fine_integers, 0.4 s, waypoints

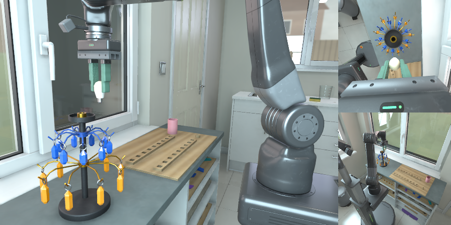R 545 193 319, 0 -1 -100, 99 -17 0, 29. Base. Camera 153 710 381, 34 -92 -19, -93 -36 3
54520,19276,31889,23944,20228,-61,2917,0,0,0

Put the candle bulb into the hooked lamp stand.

55581,25270,31052,22019,22376,-31,2631,1,10,0
